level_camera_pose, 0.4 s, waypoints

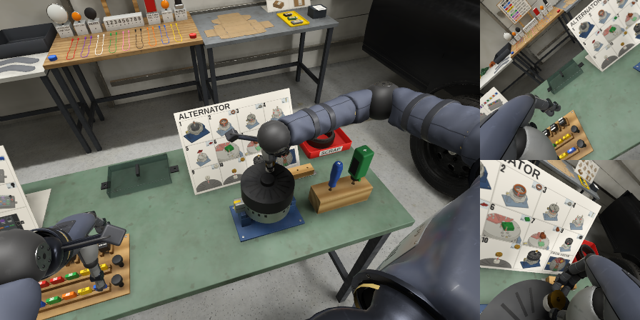R 62 596 565, -1 100 0, 21 0 98, 20, tips 11 29 124, 23 64 125, 6 64 125, -10 43 56, -22 42 51. L -282 483 237, 0 100 0, 28 0 -96, 96, tips 15 12 123, 24 -106 124, 6 -106 125, -10 -40 66, -22 -39 59. Base. Camera 804, -3 71 70, 100 4 0
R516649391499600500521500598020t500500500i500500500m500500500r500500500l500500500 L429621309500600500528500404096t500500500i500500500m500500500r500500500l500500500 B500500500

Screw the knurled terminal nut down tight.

R515649392500600500522500598036t502488499i500511500m500509500r500498502l500499502 L429621309501600500528500404096t500499500m500499500r500500499l501501498
